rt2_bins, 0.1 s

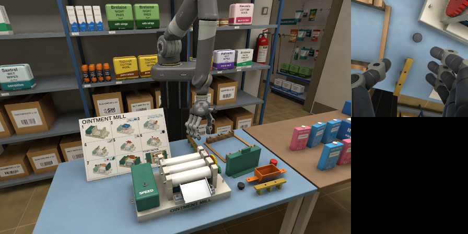R 342 202 143, 18 2 -98, 68 -73 11, 72, tips 0 -49 176, 30 47 178, 0 47 178, -30 47 178. Base. Camera 1247 193 664, -89 -13 -43, -13 99 -3

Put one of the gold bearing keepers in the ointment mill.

0 117 118 125 125 137 110 133 128 128 128 128 128 128 128 128 128 128 128 128 128 128 128
